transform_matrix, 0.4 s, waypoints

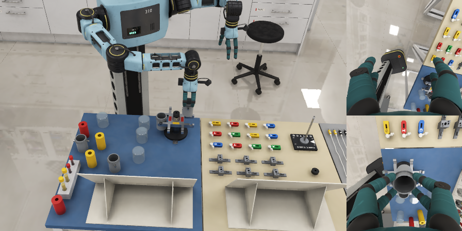R 474 72 216, -1 -1 -100, 86 -51 -1, 31, tips 19 -24 130, 19 24 131, -19 24 131, -19 -23 131. L 303 391 305, 0 0 -100, 96 -26 0, 112, tips 19 66 131, 19 -66 131, -19 -66 131, -19 66 131. Base. Camera 1479 -557 1226, -64 35 -68, 46 89 2
right matrix: 0.507 0.862 -0.015 0.474 0.862 -0.508 -0.009 0.072 -0.016 -0.008 -1.000 0.216; gripper: 0.031; thumb: 0.019 -0.024 0.130; index: 0.019 0.024 0.131; middle: -0.019 0.024 0.131; ring: -0.019 -0.023 0.131
left matrix: 0.265 0.964 -0.003 0.303 0.964 -0.265 0.000 0.391 -0.001 -0.003 -1.000 0.305; gripper: 0.112; thumb: 0.019 0.066 0.131; index: 0.019 -0.066 0.131; middle: -0.019 -0.066 0.131; ring: -0.019 0.066 0.131
base: 0.000 0.000 0.000

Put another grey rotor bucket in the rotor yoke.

right matrix: 0.491 0.871 0.001 0.479 0.871 -0.491 0.002 0.090 0.002 -0.001 -1.000 0.185; gripper: 0.017; thumb: 0.018 -0.015 0.127; index: 0.019 0.009 0.126; middle: -0.019 0.009 0.126; ring: -0.019 -0.007 0.126
left matrix: 0.265 0.964 -0.002 0.303 0.964 -0.265 -0.001 0.390 -0.002 -0.002 -1.000 0.305
